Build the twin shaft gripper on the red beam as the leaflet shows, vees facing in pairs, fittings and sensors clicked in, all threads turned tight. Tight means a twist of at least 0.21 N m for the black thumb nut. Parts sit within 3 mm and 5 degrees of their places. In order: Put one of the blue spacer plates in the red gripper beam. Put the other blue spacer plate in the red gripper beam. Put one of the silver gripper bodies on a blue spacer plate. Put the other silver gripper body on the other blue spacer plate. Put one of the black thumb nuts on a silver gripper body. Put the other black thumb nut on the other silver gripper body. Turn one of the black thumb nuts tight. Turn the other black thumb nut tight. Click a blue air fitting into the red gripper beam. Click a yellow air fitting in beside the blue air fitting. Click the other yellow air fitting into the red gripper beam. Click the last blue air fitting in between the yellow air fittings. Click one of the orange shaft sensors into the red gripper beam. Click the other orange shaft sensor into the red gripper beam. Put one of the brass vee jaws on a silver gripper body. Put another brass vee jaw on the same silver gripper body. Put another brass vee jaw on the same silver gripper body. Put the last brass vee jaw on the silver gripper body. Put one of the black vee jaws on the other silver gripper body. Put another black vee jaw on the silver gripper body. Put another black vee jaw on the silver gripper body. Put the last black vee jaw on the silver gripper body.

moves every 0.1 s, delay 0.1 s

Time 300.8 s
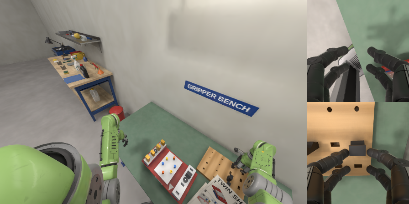C540 R649705315500600500571500571027t518479648i518521647m482520646r482482647e594620265 L437672338500600500590500543033t518524647i518475647m482475647r482525646e451627264

R499502498t500499499i500501499m500495500
Rt500509497i500489497m500492497r500509497
Rt500521492i500471488m500476488r500524488
Rt500531485i500458478m500465478r500536477
Rt500533483i500455474m500468478r500533477
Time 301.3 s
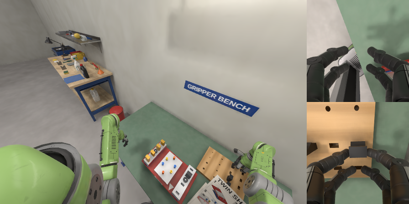C540 R650706314500600500571500571024t518481646i518521647m482506642r482496642e594620265 L437672338500600500590500543033t518524647i518475647m482475647r482525646e451627264

Ri500457475m500472482r500528481
Rt500531484m500474483r500526482
R499498499t500530485i500458477m500474484r500525483
R499497499t500529485i500459477m500475484
R499494500i500459478m500475485r500524484
R499489500t501528486i500460478m500476485
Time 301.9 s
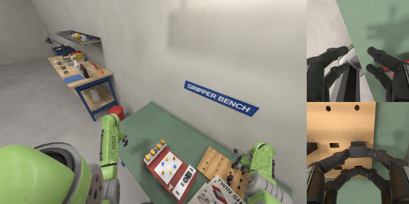C540 R649705314500600500571500571023t518482646i518521647m482506642r482497642e594621264 L437672338500600500590500543033t518524647i518475647m482475647r482525646e450627264

R498480499
R495471499500499500500m500476486
R482463498500495500500
R469460497500489500500
R458464496500480500500
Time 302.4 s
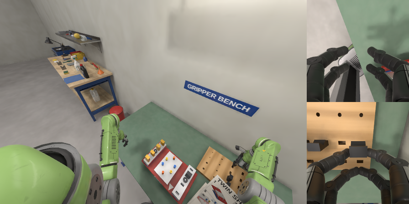C540 R642690314500600501565499576023t519482646i518521646m482506642r482497642e586627260 L437672338500600500590500543033t518524647i518475647m482475647r482525646e450627264

R453468497499473501500
R449473497499470501500
R448476497499469501500e471500489
R448480496499468501500t499528486i500461479r500523485e472497488
R447481496499468501500
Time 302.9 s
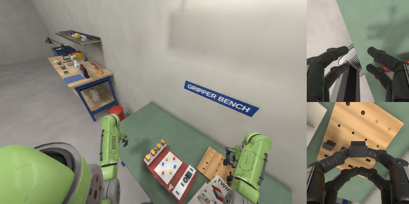C540 R616677312501600501515499599023t519482646i518521646m482506642r482497642e570631252 L437673338500600500590500543033t518524647i518475647m482475647r482525646e451627264

R447482496499468501500
R446482497499468501500
R445485496499468501500
R445487496499468501500
R445489496499469501500
